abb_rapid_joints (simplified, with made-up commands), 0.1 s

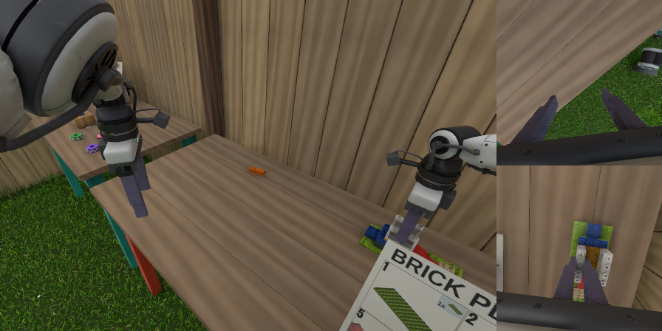R joints 98 37 -116 60 -74 75 -34, 587 -334 85, 0 0 -100, 80 -60 0, 14. L joints 124 -17 142 75 44 66 -101, 550 306 178, 0 0 -100, -93 -38 0, 86. Torso joints 284. Base. Camera 157 10 553, 83 9 -56, 11 -99 0
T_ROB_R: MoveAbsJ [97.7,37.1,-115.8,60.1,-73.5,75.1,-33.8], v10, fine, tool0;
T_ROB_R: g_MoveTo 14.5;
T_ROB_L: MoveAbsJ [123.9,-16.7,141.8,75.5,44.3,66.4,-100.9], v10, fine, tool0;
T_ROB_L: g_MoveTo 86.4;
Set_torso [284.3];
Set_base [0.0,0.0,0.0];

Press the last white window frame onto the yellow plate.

T_ROB_R: MoveAbsJ [97.7,37.1,-115.8,60.2,-73.6,75.2,-33.6], v10, fine, tool0;
T_ROB_R: g_MoveTo 28.5;
T_ROB_L: MoveAbsJ [124.0,-16.7,141.8,75.4,44.3,66.5,-100.9], v10, fine, tool0;
Set_base [0.1,-0.1,0.0];
